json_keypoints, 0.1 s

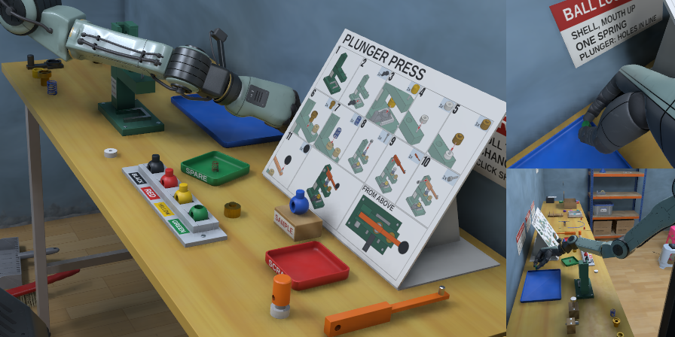R 505 -613 53, 75 25 -61, 31 -95 0, 1, tips 20 40 148, 22 67 150, 8 53 79, -13 50 70. Camera -740 -1565 623, 71 58 -40, 65 -75 6
{"arm": {"points": [415.0, -643.0, 125.9, 502.0, -603.1, 52.7, 508.6, -623.5, 52.6], "thumb": [19.7, 39.6, 148.0], "index": [21.8, 67.1, 150.0], "middle": [8.0, 53.0, 78.7], "ring": [-13.3, 49.7, 69.9]}}

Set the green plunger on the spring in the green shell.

{"arm": {"points": [392.2, -643.2, 154.8, 481.6, -611.8, 80.6, 486.2, -631.3, 80.5], "thumb": [20.5, 49.3, 145.6], "index": [23.7, 58.3, 147.0], "middle": [8.0, 53.0, 77.4], "ring": [-13.3, 50.1, 68.7]}}
